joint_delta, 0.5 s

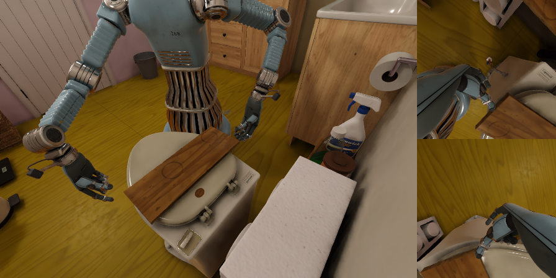R joints 72 26 -29 46 -121 80 -76, 698 -59 10, -5 91 -41, 2 -41 -91, 48, tips 16 39 127, 16 139 127, 7 69 82, -9 63 72, -21 61 63. L joints -36 48 13 124 70 -44 134, 308 325 8, 74 -63 -23, 19 -13 97, 48, tips 16 -56 128, 25 -121 127, 6 -122 127, -11 -122 122, -28 -125 106. Torso joints 127. Camera 927 392 550, -70 -24 -68, -26 96 -7

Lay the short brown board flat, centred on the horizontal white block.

R501500500500500500500501t500500500i500500500m500500500r500500500l501500500 L503498507506500472519501t500500500i500500500m500500500r500500500l500500500
